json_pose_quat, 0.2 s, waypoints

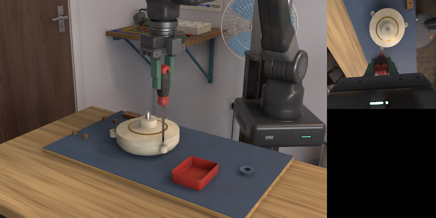R 464 -457 227, -1 0 -100, -69 72 1, 31. Camera 1434 -517 529, -93 6 -36, 6 100 1
{"arm": {"position": [0.464, -0.457, 0.227], "rotation": [0.006, 0.373, -0.928, -0.001], "gripper": 0.031}}

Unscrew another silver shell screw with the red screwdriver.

{"arm": {"position": [0.462, -0.455, 0.228], "rotation": [0.003, 0.137, -0.991, 0.001], "gripper": 0.022}}
